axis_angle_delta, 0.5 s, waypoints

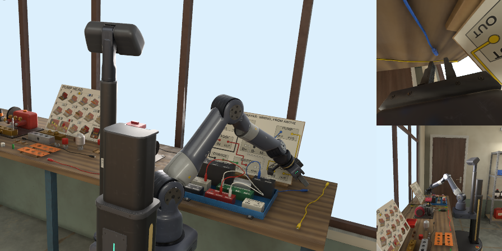R 608 -400 47, 45 -55 -70, 80 60 5, 25. Base. Camera -979 -548 674, 88 40 -26, 43 -90 7

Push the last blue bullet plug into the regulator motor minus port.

position: -0.1 -0.2 -1.3; rotation: -0.52 0.68 0.51 2.9
base: 0.0 0.0 0.0
